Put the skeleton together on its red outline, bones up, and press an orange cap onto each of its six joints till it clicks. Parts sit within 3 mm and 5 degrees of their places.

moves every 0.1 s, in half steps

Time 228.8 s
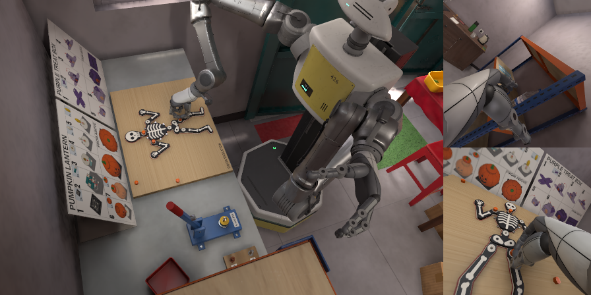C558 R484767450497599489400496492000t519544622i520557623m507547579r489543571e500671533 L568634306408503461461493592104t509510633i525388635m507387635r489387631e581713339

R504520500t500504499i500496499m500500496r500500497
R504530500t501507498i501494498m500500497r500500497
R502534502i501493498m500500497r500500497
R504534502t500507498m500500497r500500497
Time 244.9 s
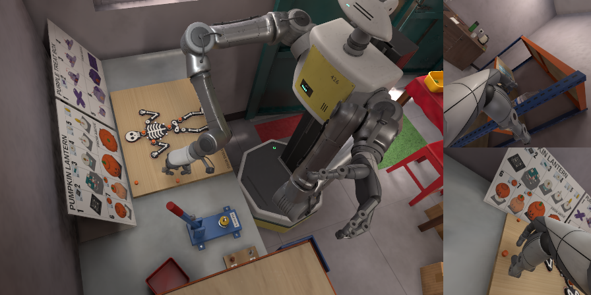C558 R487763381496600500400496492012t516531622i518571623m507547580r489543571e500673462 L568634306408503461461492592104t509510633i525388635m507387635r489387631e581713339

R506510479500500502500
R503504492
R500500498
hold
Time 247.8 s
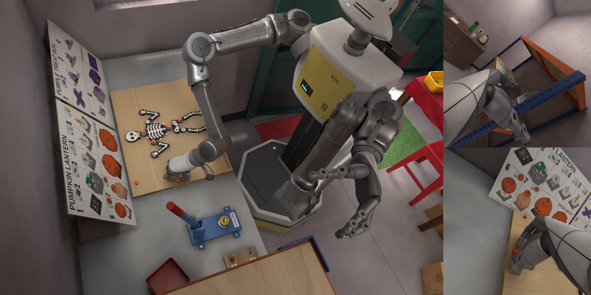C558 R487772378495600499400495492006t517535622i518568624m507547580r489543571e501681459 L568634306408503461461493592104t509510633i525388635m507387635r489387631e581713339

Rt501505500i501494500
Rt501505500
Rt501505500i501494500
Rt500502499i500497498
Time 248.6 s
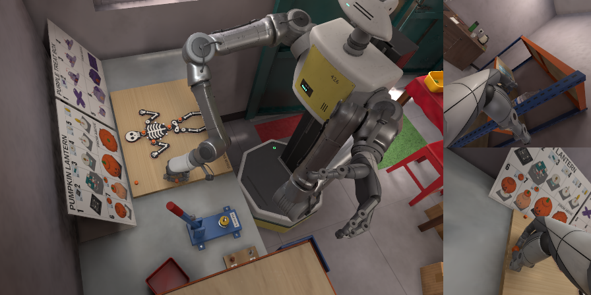C558 R487772378495600499400495492000t518540622i518566623m507547577r489543568e501681459 L568634306408503461461493592104t509510633i525388635m507387635r489387631e581713339

Rt500506498m500500497r500500497
Rt500506498m500500497r500500497
hold
Rt500506498m500500497r500501497
R504496502
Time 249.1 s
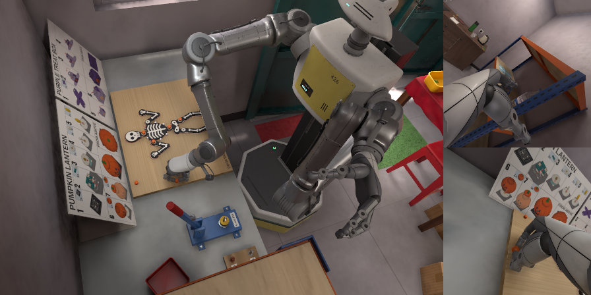C558 R487772378495600499400495492000t518540622i518566623m507547573r489543565e501681459 L568634306408503461461493592104t509510633i525388635m507387635r489387631e581713339

R504490502t500506498m500500497r500501497e501490492
R502478500t500505499i501494498m500500497r500501498
R502468502t500503499i501496499m500501498
R503468514t500502499i501497499m500501500r500501500
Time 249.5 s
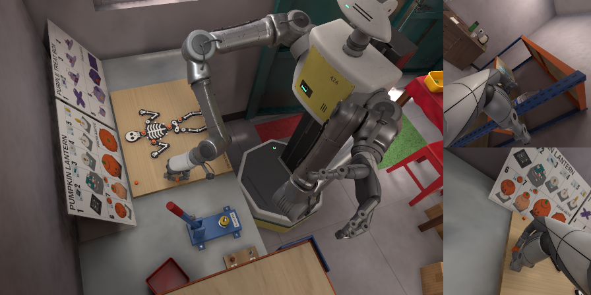C558 R487769378496600499400496492000t518540622i518565624m507547569r489545562e501677459 L568634306408503461461493592104t509510633i525388635m507387635r489387631e580713339

R503472528t500502499m500500502r500500501
R501476552r500500502
R502482575t500503499m500500502e482478556
R504486595t500504499e480476574
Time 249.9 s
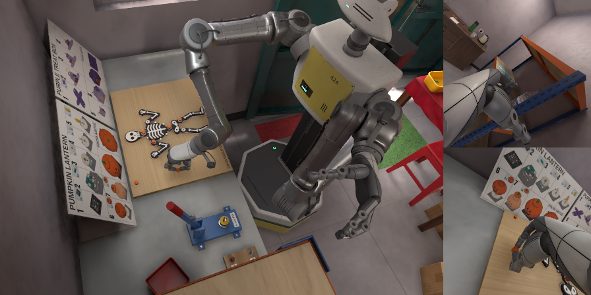C558 R487763388496600499400495492001t518539622i519565624m507548571r489545563e498672469 L568634306408503461461493592104t509510633i525388635m507387635r489387631e580713339

R505490607t500504499i500496498e481482586
R504496613t500505499i500495498m500500499r500500499e484490593
R504498613t500506498i501494498m500500498r500501498e488490595
R506502613t500507497i501494497m500500497e494492594
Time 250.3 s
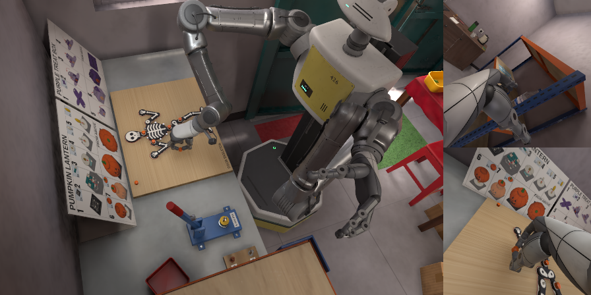C558 R488762411495600499400495492001t518539622i518565624m507548571r489545562e494669489 L568634306408503461461493592104t509510633i525388635m507387635r489387631e580713339

R506504611t500507497i501493497r500501498
R506506599t500507498
R503506585t500507498i501493497
R503508565t500507498m500501499e506500553
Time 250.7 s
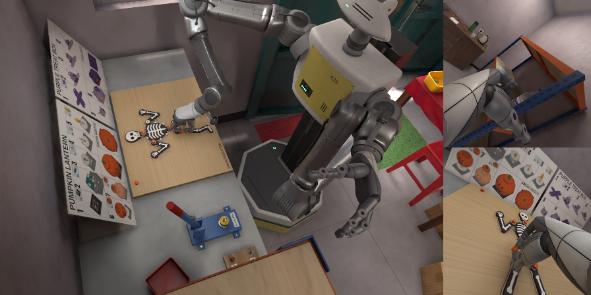C558 R489763432496600499400496492000t518540622i519565623m507548568r489546560e494669508 L568634307408503461461493592104t509510633i525388635m507387635r489387631e580713339

R503506545t500506498
R501504524502500500500t500504499i501496499
R503502510t499503499i500497499m500499502r500499501
Rt499503499m500499503r500499502
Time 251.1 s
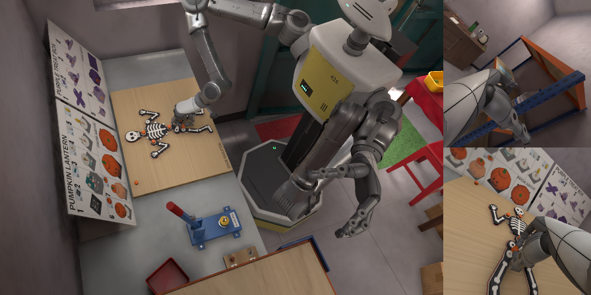C558 R489765439496600499400496491001t518540622i519565624m507549568r489546561e495669514 L568634306408503461461493592104t509510633i525388635m507387635r489387631e581713339

R502498502t500503499m500499503r500499503
Rt500503499m500500502
hold
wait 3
R502498498
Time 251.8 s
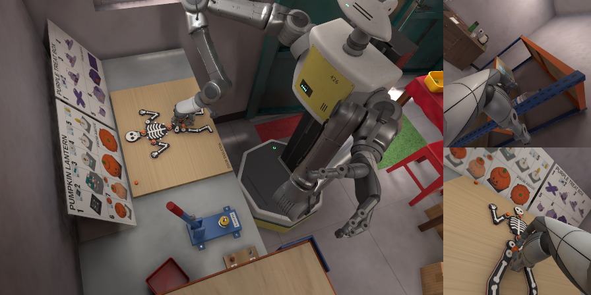C558 R489764439496600500400496491001t518540622i518565624m507548571r489545563e495669514 L568634306408503461461493592104t509510633i525388635m507387635r489387631e581713339

Rt499503499m500500501r500500501
R502498498t499503499
Rt499503499
Rt499503499
Rt499503499
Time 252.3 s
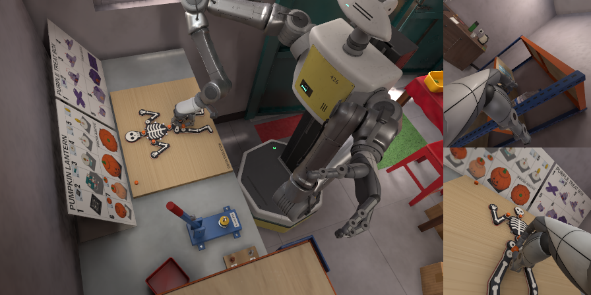C558 R489764438496600500400496491001t518539622i518565624m507548572r489545564e495669514 L568634306408503461461493592104t509510633i525388635m507387635r489387631e581713339

R502502500t499503499
R502506500t499503499
R502510500t499503499
R502512500t499503499
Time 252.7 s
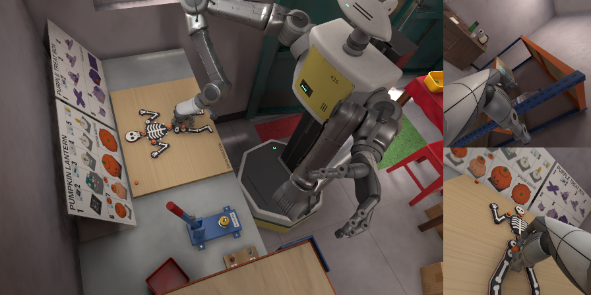C558 R489766438496600500400496491001t518539622i518565624m507548572r489545564e495670513 L568634306408503461461493592104t509510633i525388635m507387635r489387631e581713339

R502512500t499503499
R502510500t499503499
R502508500t499503499
R502506500t499503499
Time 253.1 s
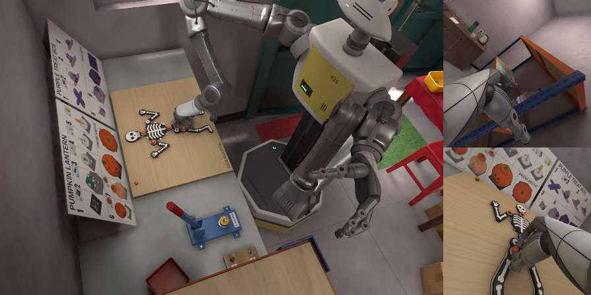C558 R489768438496600500400496491001t518539622i518565624m507548572r489545564e495672513 L568634306408503461461493592104t509510633i525388635m507387635r489387631e581713339

R502504500t499503499
Rt499503499
R504500502t499503499
Rt499503499
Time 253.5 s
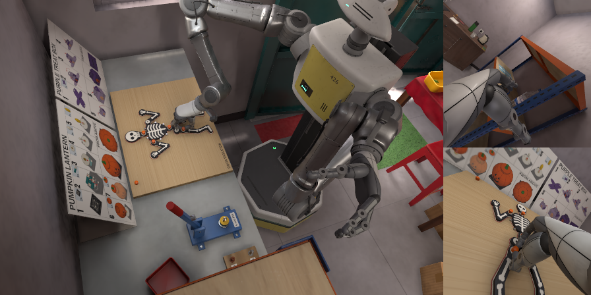C558 R489769438496600500400496491001t518539622i518565624m507548572r489545564e495672513 L568634306408503461461493592104t509510633i525388635m507387635r489387631e581713339

Rt499503499
Rt499503499
Rt499503499
Rt499503499
Rt499503499
Rt499503499
Rt499502499i501497499
Rt500501500i500499500
Rt500499500i500501500
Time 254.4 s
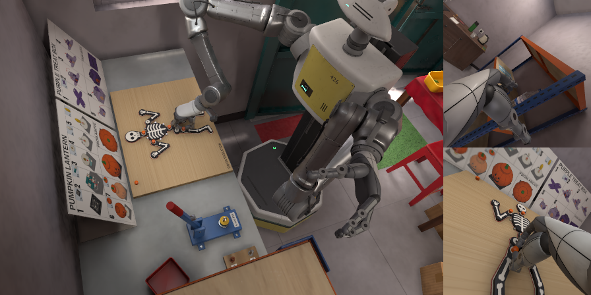C558 R489769439496600500400496491001t518539622i519565624m507548572r489545564e495673513 L568634306408503461461493592104t509510633i525388635m507387635r489387631e581713339

hold
Rt500499500i500501500
Rt500499500i500501500
Rt499497500i499503500
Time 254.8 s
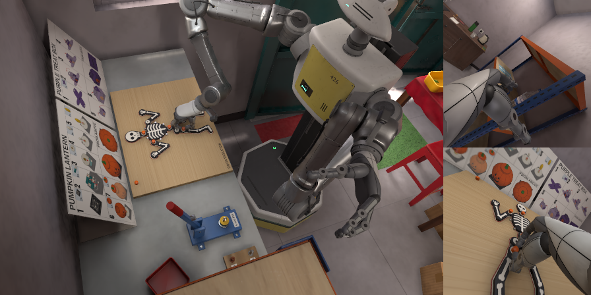C558 R489769439496600500400496491003t518538622i518567624m507548572r489545564e495673513 L568634306408503461461493592104t509510633i525388635m507387635r489387631e581713339

Rt499496500i499504500
Rt499495500i499502500m500499503r500499503
Rm500499505r500499505
R502496500i500499500m500499506r500499505
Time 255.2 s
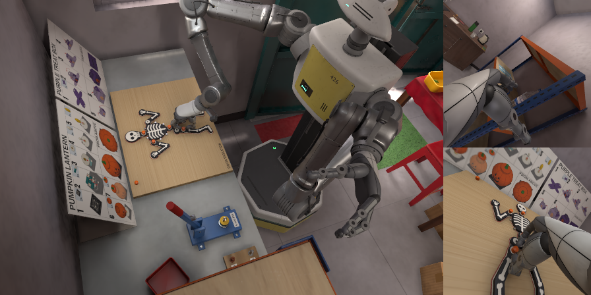C558 R489769439496600500400496491009t517533622i518570624m507547575r489544567e495673513 L568634306408503461461493592104t509510633i525388635m507387635r489387631e581713339

R502490500m500500505r500499504
R502482500e500484500
R500480500492500499500e505490513
R500484500486500499500e505496527
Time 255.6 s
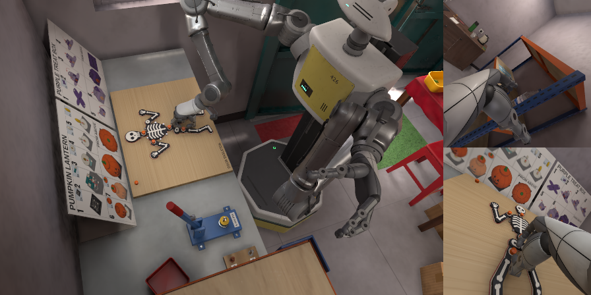C558 R489767438496600498400496492010t517532622i518569624m507547580r489543571e495670514 L568634306408503461461493592104t509510633i525388635m507387635r489387631e580713339

R500490502486500499500e505500525
R502492500488500501500e504504517
R502496500
R502496500498500500500
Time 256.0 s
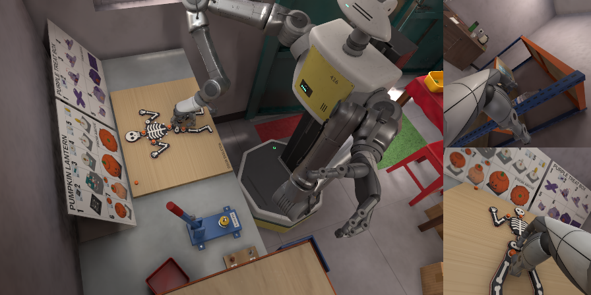C558 R489765438496599490400495492010t517532622i518569624m507547580r489543571e496671519 L568634307408503461461493592104t509510633i525388635m507387635r489387631e580713339

hold
Rt500502500i500497500
Rt501505500i501494500
hold
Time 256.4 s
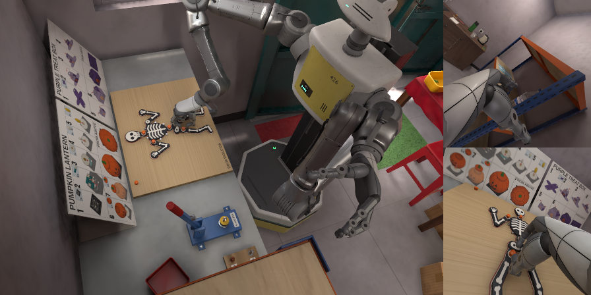C558 R489765438497599489400496492007t517534622i518567624m507547580r489543571e496671519 L568634306408503461461493592104t509510633i525388635m507387635r489387631e580713339

Rt501505500i501494499
Rt501505500i501494499
Rt501505500i501495500
Rt501505500i500495500
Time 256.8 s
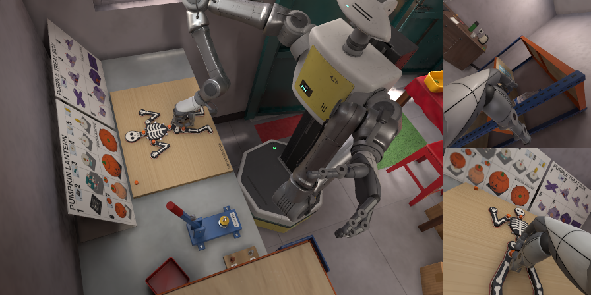C558 R489765438497599489400496492000t518540622i520560624m507547580r489543571e496671519 L568634306408503461461493592104t509510633i525388635m507387635r489387631e580713339

Rt501505500i500495500
R502500500t500501500i500499500
R502504500t501504499i501496498m499500499r500500499
R502510500m500500497r500500497
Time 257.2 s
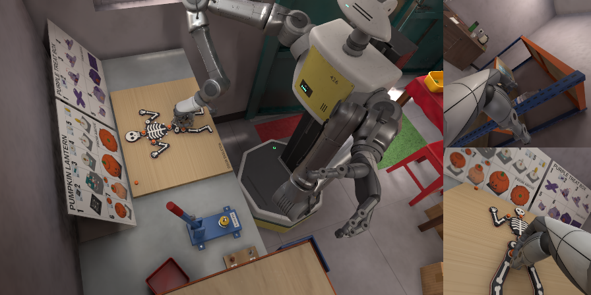C558 R489766438497599489400496492000t518543622i520557624m507547580r489543571e496671519 L568634306408503461461493592104t509510633i525388635m507387635r489387631e580713339

R502514500t501506498i501494497m500500496
R502516500t500503499i500497499r500500497
R502524500t501506498i501495498m500500497r500501497
R502532502t501508497i501493497m500500497r500500497
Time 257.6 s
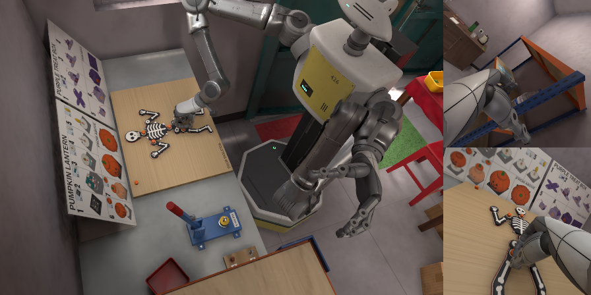C558 R489767438496599489400495492000t519544621i520556622m507547575r489544567e496673518 L569634307408502461461493592104t509510633i525388635m507387635r489387631e580713339

R502534502t501508498m500500497r500500497
R502532502t501507499m500500497r500501497
Rt501508499i501493499m500500497r500501497
hold
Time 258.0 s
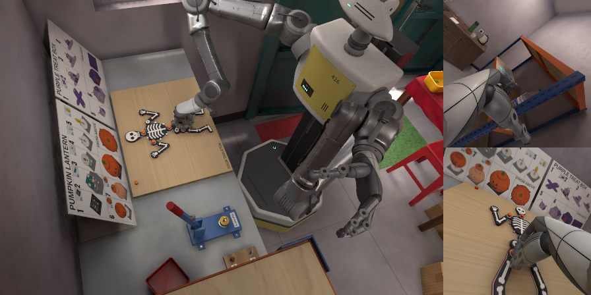C558 R489768438495599488400494492000t519544620i520555621m507547572r489544563e496674519 L569634307408502461461493592104t509510633i525388635m507387635r489387631e581714339

Rt501508499m500500497r500501498
hold
hold
R504512502t500506500i500495500m500501500
R504492502t499499502i499503502m500500502r500499504e500490498
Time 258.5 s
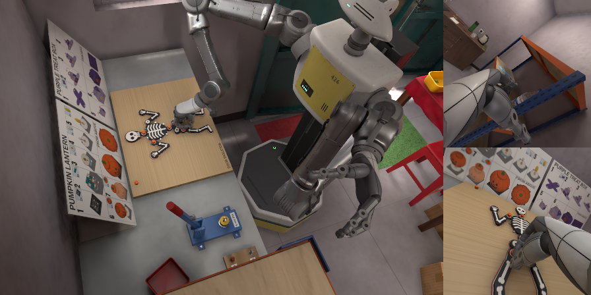C558 R489767438496599489400495492000t519544621i520555622m507548569r489546561e496673519 L568634306408503461461493592104t509510633i525388635m507387635r489387631e581714339

R502480502t498490502i498512502m499499508r500499506e500478500
R502470500t498487501i498515502m499499506r500499506
R499464492m500500504r500499506
R490466479m500500502r500499505
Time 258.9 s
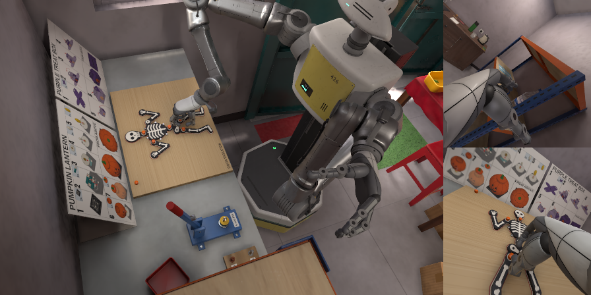C558 R488763437497599489400496492009t517532622i518569624m507547575r489544568e496669519 L568634306408503461461493592104t509510633i525388635m507387635r489387631e581713339

R473472455502500500500m500500502
R459478433504500500500m500500505e491480437
R449482416504500500500e491484417
R446486406504500500500m500500502e491492411
